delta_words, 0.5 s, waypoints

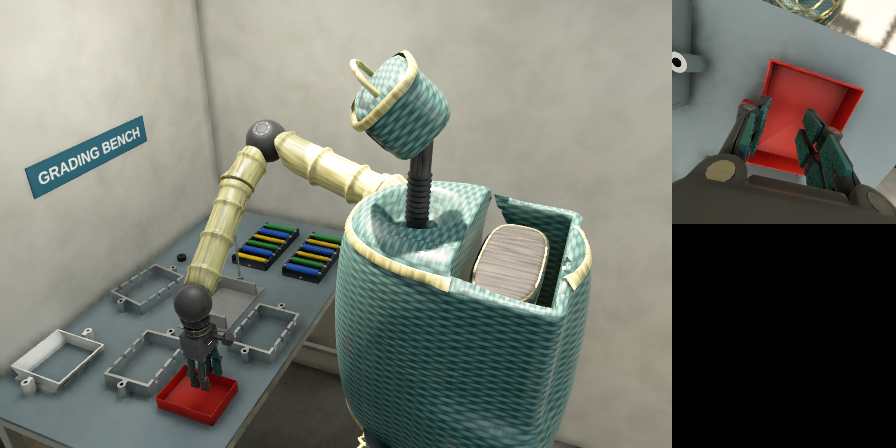R -339 1022 1017, 1 100 0, -36 0 -93, 44. Base. Camera 1084, 0 50 87, 100 1 0

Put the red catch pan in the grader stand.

R right 3 up 2 away 50 tipaway 0 B500500500
